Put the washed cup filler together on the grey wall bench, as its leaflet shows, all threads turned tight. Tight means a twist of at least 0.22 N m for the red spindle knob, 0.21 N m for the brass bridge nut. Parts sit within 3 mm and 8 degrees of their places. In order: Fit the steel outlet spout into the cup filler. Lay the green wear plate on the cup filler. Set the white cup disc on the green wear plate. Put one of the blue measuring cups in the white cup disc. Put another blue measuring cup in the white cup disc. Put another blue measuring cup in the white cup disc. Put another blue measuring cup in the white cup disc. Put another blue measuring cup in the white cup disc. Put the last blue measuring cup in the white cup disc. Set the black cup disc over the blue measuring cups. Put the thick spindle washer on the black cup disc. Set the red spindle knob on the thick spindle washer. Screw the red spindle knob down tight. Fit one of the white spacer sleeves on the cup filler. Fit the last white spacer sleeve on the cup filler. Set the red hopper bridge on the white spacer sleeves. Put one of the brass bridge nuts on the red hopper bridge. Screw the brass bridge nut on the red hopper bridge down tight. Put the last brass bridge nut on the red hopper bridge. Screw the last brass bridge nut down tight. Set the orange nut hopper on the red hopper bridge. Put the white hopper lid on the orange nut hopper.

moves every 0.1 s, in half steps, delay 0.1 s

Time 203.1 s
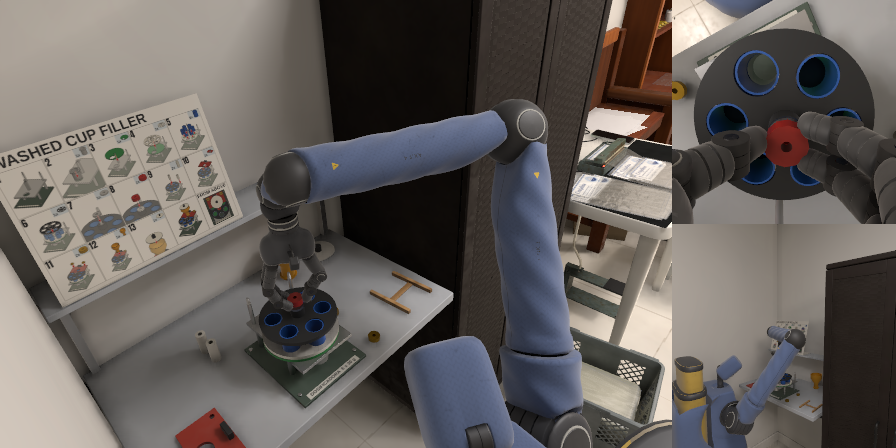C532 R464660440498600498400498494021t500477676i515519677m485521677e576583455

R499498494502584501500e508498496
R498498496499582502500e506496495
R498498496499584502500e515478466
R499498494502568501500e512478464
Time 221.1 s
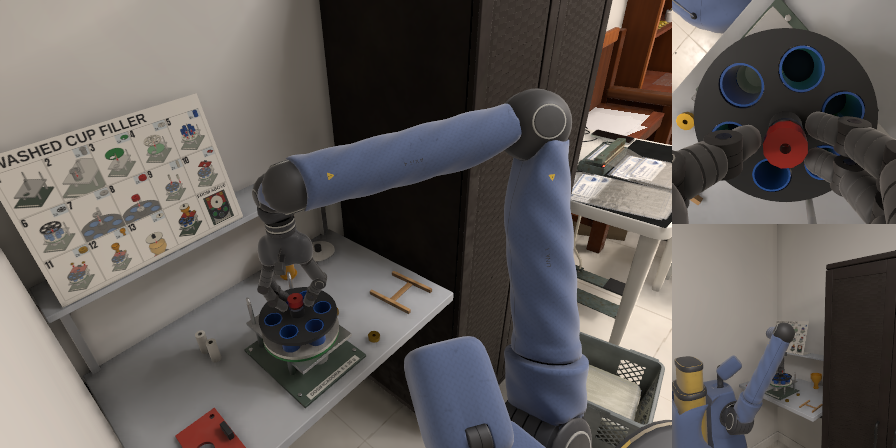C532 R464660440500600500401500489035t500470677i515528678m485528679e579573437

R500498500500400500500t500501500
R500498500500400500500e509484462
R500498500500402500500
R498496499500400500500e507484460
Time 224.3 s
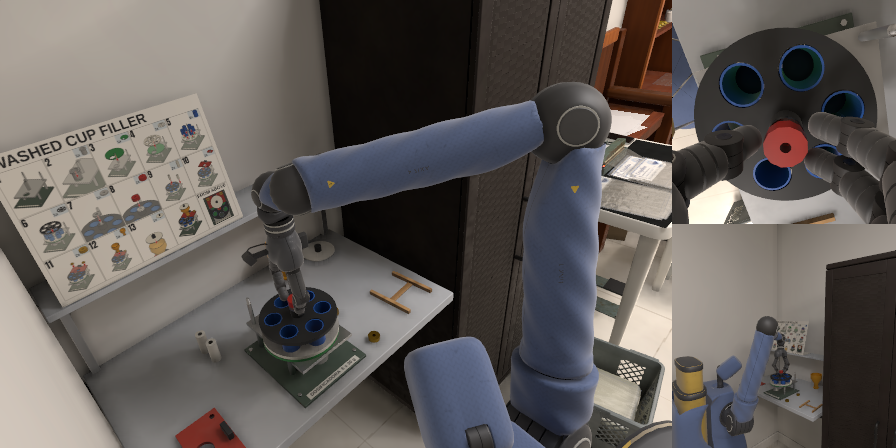C532 R463660440500600500459500591032t500472677i515527678m485527679e581565418

R500500497500518500500t500506500i500495500m500494500e497512538
R500500497501526498500t500500499i500495500m500499500e495516544
R498498499501542498500i500495500m500499499
R497498498500558500500i500495500
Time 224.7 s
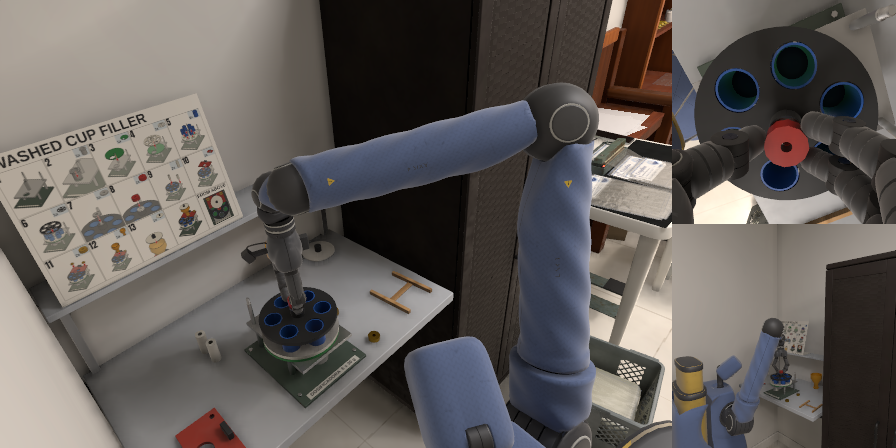C532 R463660440500600500479500598026t500474677i515521678m485524679e580568426

R498498496500578500500t500505499i500499499m500495498
R500498497501592498500t500511497i500495497m500491497
R498498499501600498500t500516495i500490496m500486496
R498498499502600501500t500516494i500488495m500486495
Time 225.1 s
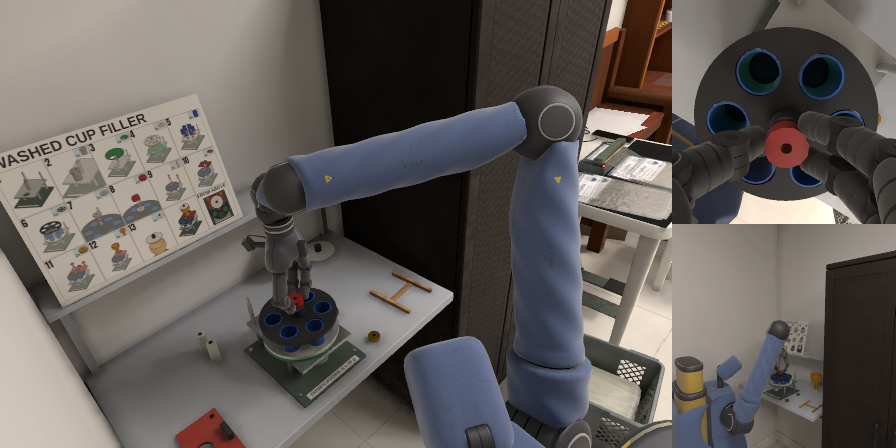C532 R463660440500600500544500590022t500477676i515519677m485522678e578571435

R501498498502600501500i500488496
R501496498501600498500e490514530
R501496498501600498500i500489496m500487496
R500496497500598500500
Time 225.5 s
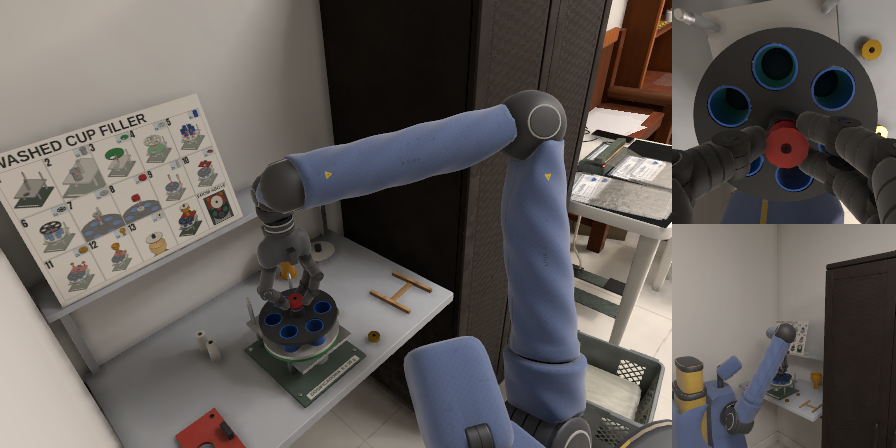C532 R463660440500600500594500534021t500477676i515519677m485522678e576575443

R501496498500596500500e491516528
R501496498501596498500
R501496496501596498500
R501496496500596500500e494516525
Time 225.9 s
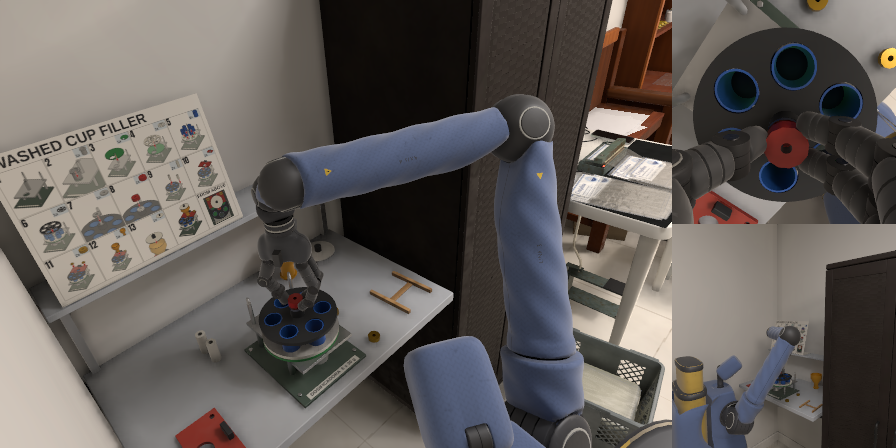C532 R463660441500600500592500462021t500477676i515519677m485522678e575579449

R501496496500596500500
R501496496501596498500
R501498496501592498500e500500500
R499496494500588500500e507490488
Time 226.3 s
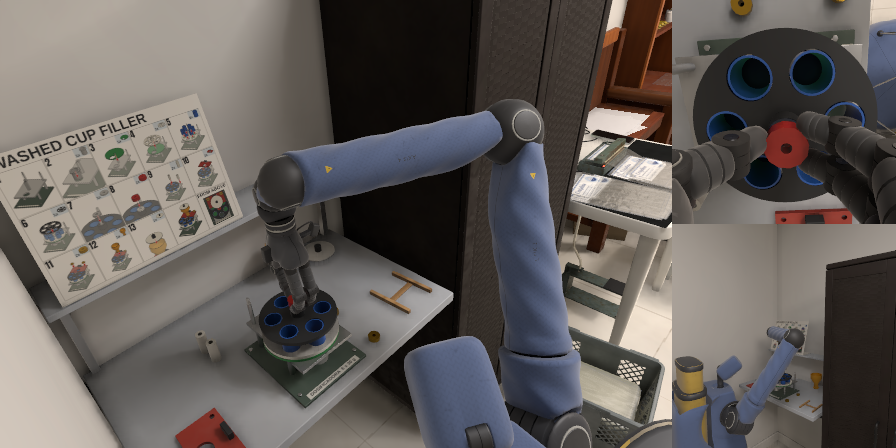C532 R464661441500600500545500410021t500477676i515519677m485522678e574581452

R499496494502586501500
R501496496500584500500e496512515
R499496494500586500500e498504503
R499496494500586500500e498502503
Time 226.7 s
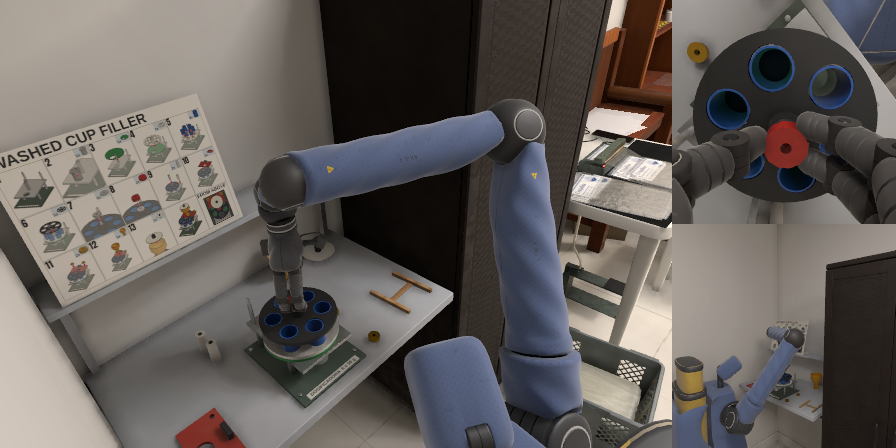C532 R464661441500600500480500402021t500477676i515518677m485521678e574581453

R499496494500586500500e504492491
R498498496500586500500e504494491
R498496496502586501500
R498496496500584500500e495510516
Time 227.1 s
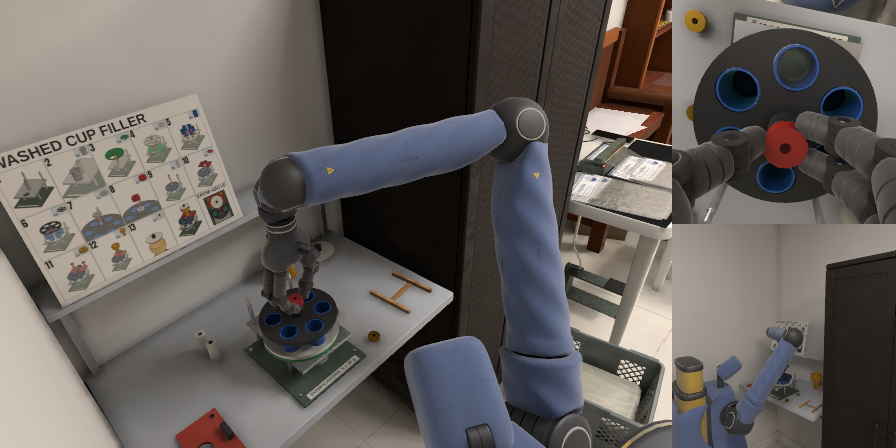C532 R464661440500600500424500435021t500476676i515518677m485521678e574581452

R498498496500586500500e500496493
R498496496500590500500e502496491
R498496496500594500500
R498496496500594500500t500517494i500491497e498502506
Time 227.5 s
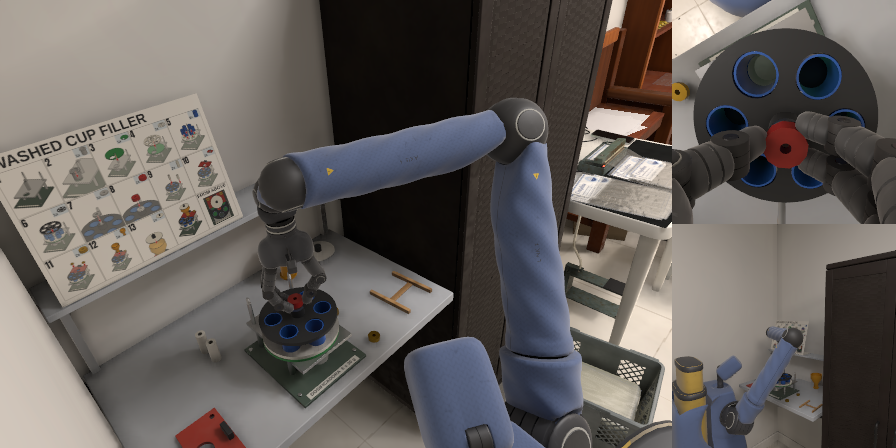C532 R464661440500600500400500497021t500476676i515518677m485521678e574581453

R498496496502590501500e504492491
R498496496502584501500e502496494
R497498498500580500500e509484474
R497498498500572500500e513476462
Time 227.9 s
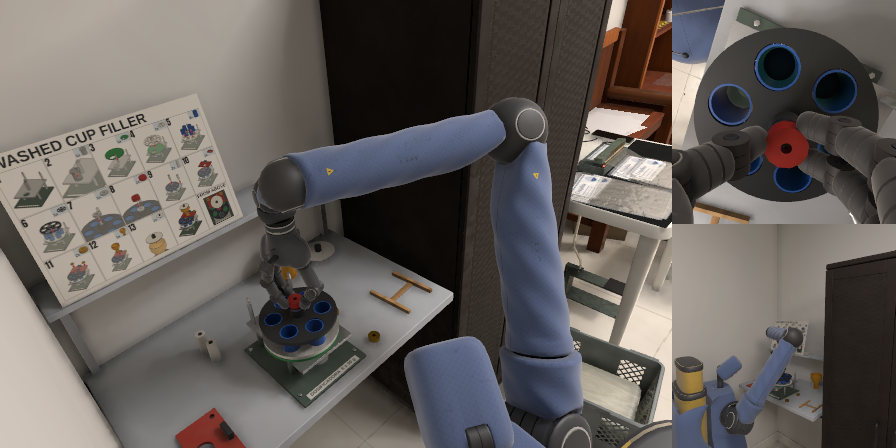C532 R464661440500600500419500558021t500477676i515518677m485521678e575579449

R500496497502544501500
hold
Rt500514495i500492497m500488496
Rt500512496i500493498m500490497
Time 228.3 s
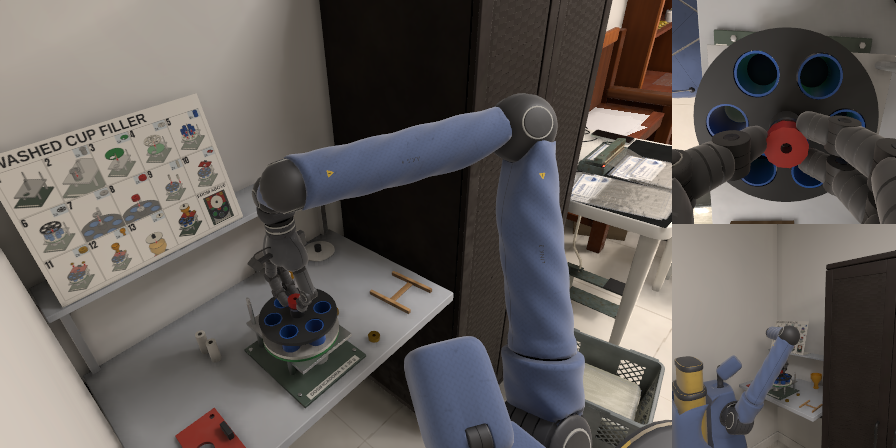C532 R464661440500600500432500573021t500477676i515519678m485522678e576577447

Rt500510496i500495498m500492497
R500498497500496500500t500503499i500498499m500497499
R500498497500490500500t500499500i500501500m500501500
R500498497500472500500t500498500i500502500m500502500e502494487
R500498497500450500500t500497500i500503500m500503500
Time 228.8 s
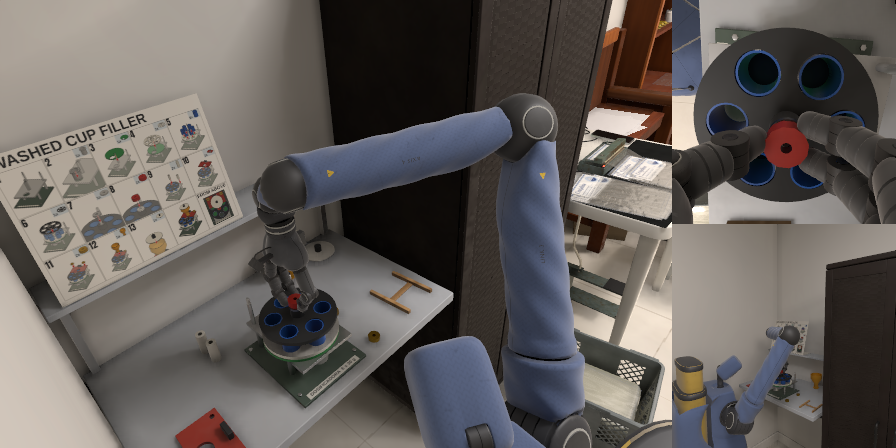C532 R464661440500600500427500569024t500475676i515520678m485523678e576577445

R501498498500428500500t500496500i500504500m500504500
R501498498500412500500i500506500m500504500e507486473
R501498498500406500500
R501496496500402500500e509482467
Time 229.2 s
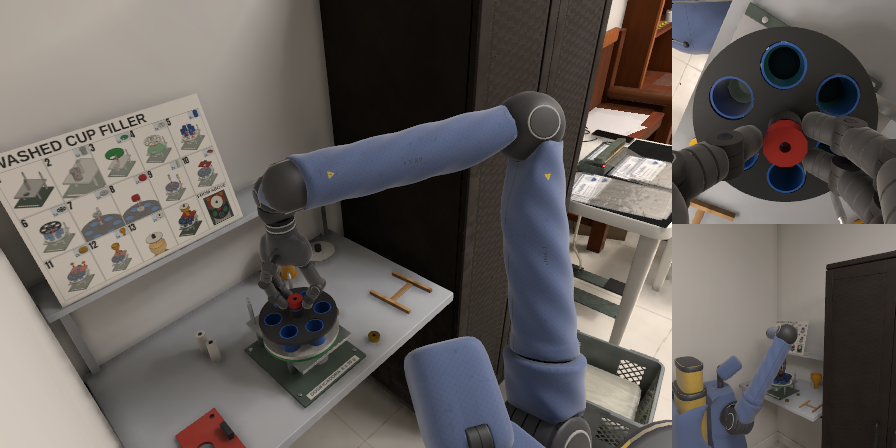C532 R464661440500600500402500518032t500471677i515525678m485527678e578574440

R501496498500400500500
R500498500500400500500i500501500e508484466
R500498500500400500500
R500498500500400500500e507484463
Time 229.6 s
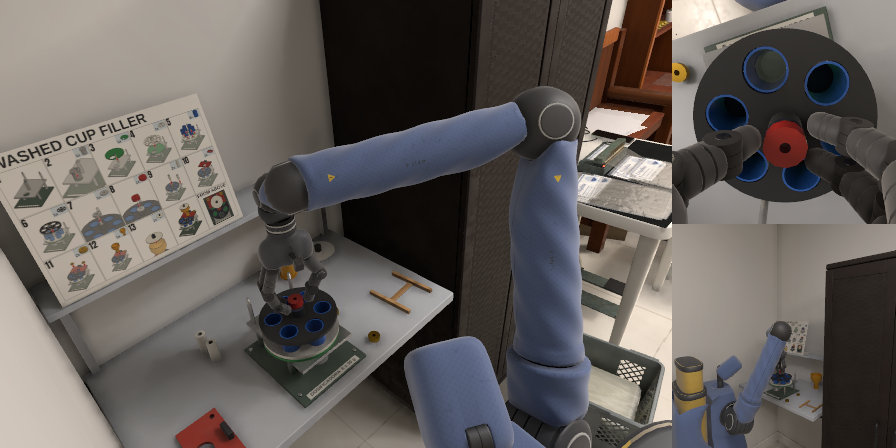C532 R464661440500600500417500445034t500471677i515527678m485528678e580570432

R500496500500400500500
R498496499500402500500e506486462
R498498499500400500500
R498498499500402500500e505486459
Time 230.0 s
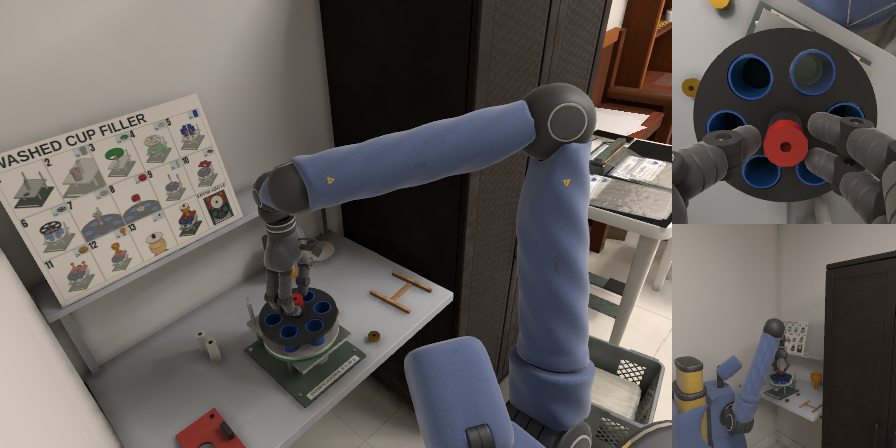C532 R464660440500600500478500403035t500471677i515528678m485528678e580566422

R498498499499404502500
R500498497500408500500e504496485
R500498497500408500500e500500500
R497498498500410500500e500500503
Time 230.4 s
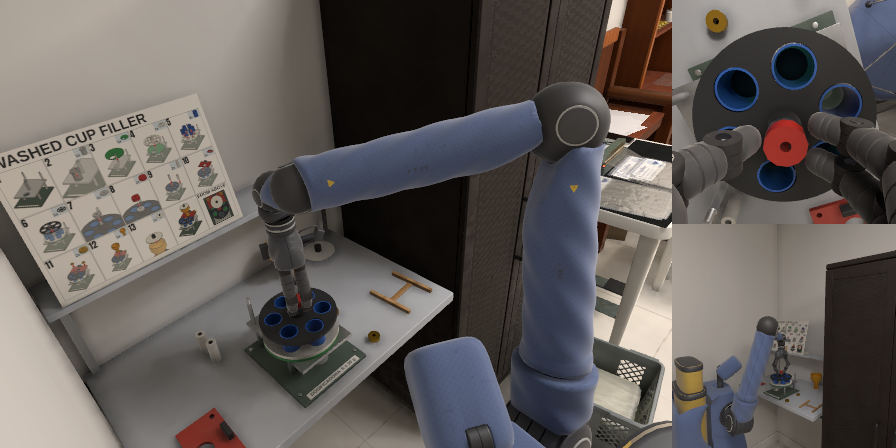C532 R464660441500600500549500413035t500471677i515528678m485528678e580565417

R497498498500408500500e500500503
R498498496500406500500e500502503
R500498497500404500500e500502503
R500498497500404500500e500500503
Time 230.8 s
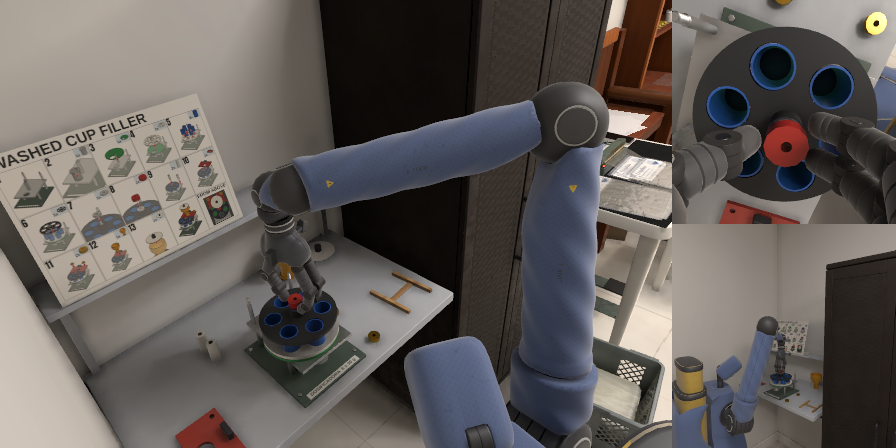C532 R463660440500600500594500466035t500471677i515528678m485528678e580565417

R498498496500404500500e499500502
R498498496500404500500e499500502
R498498496500406500500e500502503
R499498494500406500500e500502503
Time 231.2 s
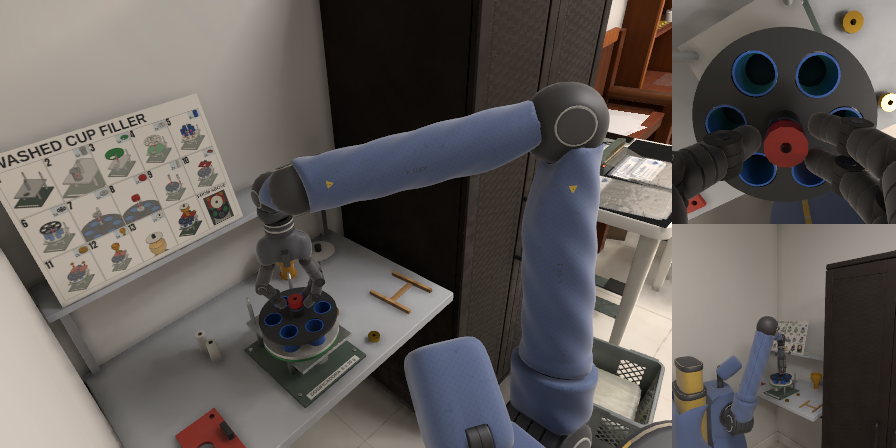C532 R463660440500600500593500538035t500471677i515528678m485528678e580565417

R501498496498404499500e500502503
R501498496498404499500e499500504
R500498497500404500500e501500506
R501498496500406500500e502502504
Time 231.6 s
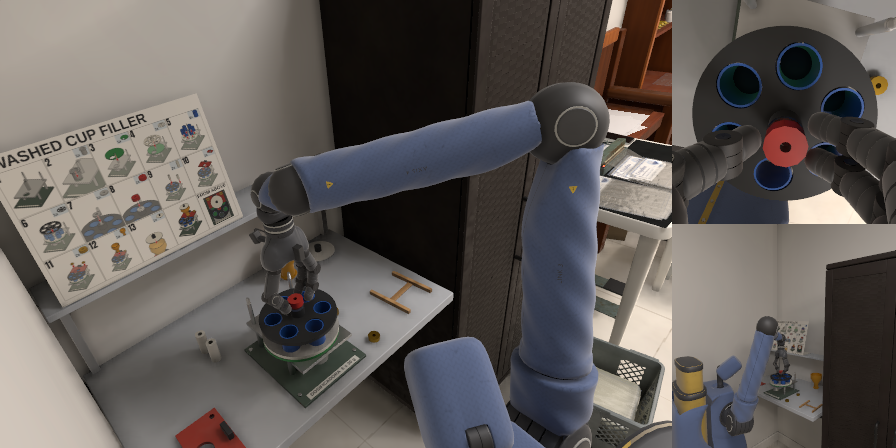C532 R463661440500600500544500590035t500471677i515528678m485528678e580565417

R501498496500408500500e502502504
R501498496500408500500e502502504
R501496496500412500500e502500504
R500498497500440500500
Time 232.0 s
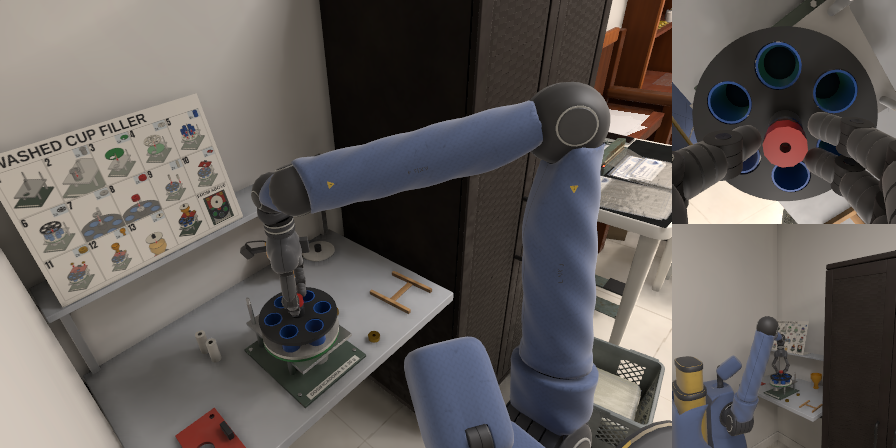C532 R463661440500600500475500597035t500471677i515528678m485528678e581565417

R500498497500476500500
hold
hold
R500498497500504500500t500505500i500495500m500494500e498506516
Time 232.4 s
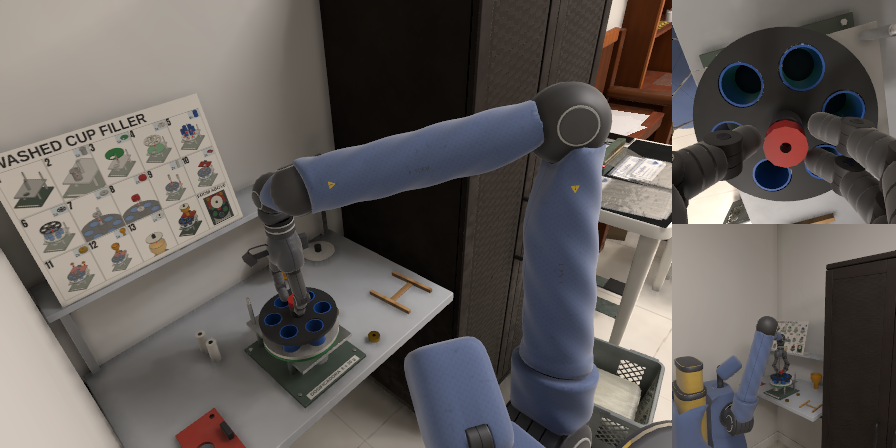C532 R463661440500600500457500590035t500471677i515528678m485528678e581565417

R500498497500510500500e497510528
R498498499500518500500t500505500i500495500m500494500e494512538
R498498496500526500500t500499500i500495500m500494500e494514545
R498498496500542500500t500499500i500495500m500499499
